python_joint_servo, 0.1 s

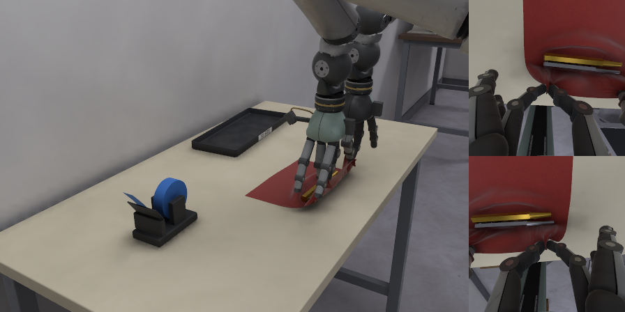R joints 110 16 -124 106 -58 10 -102, 491 -74 76, 1 0 -100, 15 -99 1, 0, tips 0 -11 146, 23 88 141, 0 6 148, -23 82 143. L joints 109 17 -122 109 -60 9 -82, 469 72 76, 0 0 -100, 16 -99 0, 0, tips 0 10 146, 23 -83 143, 0 -7 149, -23 -85 143. Torso joints 712. Base. Camera -31 864 510, 64 -66 -39, -72 -69 -2
right.servo_j([1.921, 0.277, -2.166, 1.843, -1.014, 0.180, -1.776])
right.gripper.move(0.000)
right.move_thumb(0.000, -0.011, 0.146)
right.move_index(0.023, 0.088, 0.141)
right.move_middle(0.000, 0.006, 0.148)
right.move_ring(-0.023, 0.082, 0.143)
left.servo_j([1.898, 0.301, -2.122, 1.902, -1.051, 0.158, -1.423])
left.gripper.move(0.000)
left.move_thumb(0.000, 0.010, 0.146)
left.move_index(0.023, -0.083, 0.143)
left.move_middle(0.000, -0.007, 0.149)
left.move_ring(-0.023, -0.085, 0.143)
torso.move(0.712)
base.move(0.000, 0.000, 0.000)

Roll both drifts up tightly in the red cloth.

right.servo_j([1.914, 0.245, -2.172, 1.738, -1.016, 0.228, -1.836])
right.move_thumb(0.000, 0.002, 0.140)
right.move_middle(0.000, -0.016, 0.138)
right.move_ring(-0.023, 0.079, 0.145)
left.servo_j([1.901, 0.291, -2.138, 1.812, -1.048, 0.201, -1.493])
left.move_thumb(0.000, -0.004, 0.140)
left.move_index(0.023, -0.079, 0.145)
left.move_middle(0.000, 0.015, 0.137)
left.move_ring(-0.023, -0.090, 0.140)
